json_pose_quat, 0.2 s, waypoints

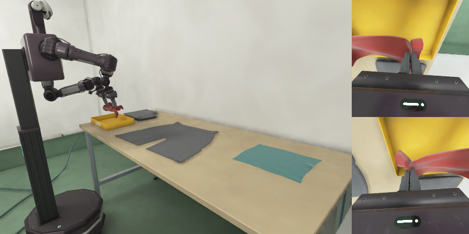R 470 -33 163, 27 0 -96, -2 100 0, 2. L 465 139 161, 27 0 -96, 0 100 0, 3. Base. Camera -179 -1609 455, 60 76 -24, 77 -63 -5
{"right": {"position": [0.470, -0.033, 0.163], "rotation": [0.137, -0.010, 0.990, 0.001], "gripper": 0.002}, "left": {"position": [0.465, 0.139, 0.161], "rotation": [0.138, 0.000, 0.990, 0.001], "gripper": 0.003}, "base": [0.000, 0.000, 0.000]}

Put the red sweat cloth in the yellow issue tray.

{"right": {"position": [0.480, -0.028, 0.163], "rotation": [0.137, -0.010, 0.990, 0.000]}, "left": {"position": [0.476, 0.143, 0.161], "rotation": [0.134, 0.000, 0.991, 0.004], "gripper": 0.000}, "base": [0.000, 0.001, 0.000]}
